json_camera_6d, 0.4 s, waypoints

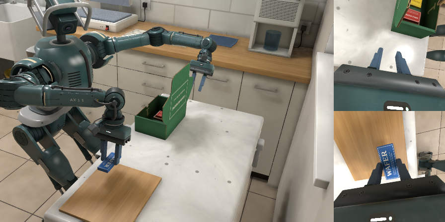R -185 157 1053, -13 93 35, -93 -24 29, 38. L 134 -109 1499, -29 96 -1, -91 -28 32, 34. Base. Camera 748, 5 -87 -50
{"right": {"position": [-0.185, 0.157, 1.053], "rotation": [-0.354, 0.284, -0.891, -0.927, -0.237, 0.292], "gripper": 0.038}, "left": {"position": [0.134, -0.109, 1.499], "rotation": [-0.302, -0.101, -0.948, -0.906, -0.277, 0.318], "gripper": 0.034}, "base": [0.000, 0.000, 0.000]}

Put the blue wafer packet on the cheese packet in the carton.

{"right": {"position": [-0.164, 0.107, 1.082], "rotation": [0.005, 0.336, -0.942, -0.998, -0.058, -0.025], "gripper": 0.036}, "left": {"position": [0.134, -0.110, 1.499], "rotation": [-0.302, -0.101, -0.948, -0.906, -0.277, 0.319], "gripper": 0.034}, "base": [0.000, 0.000, 0.000]}
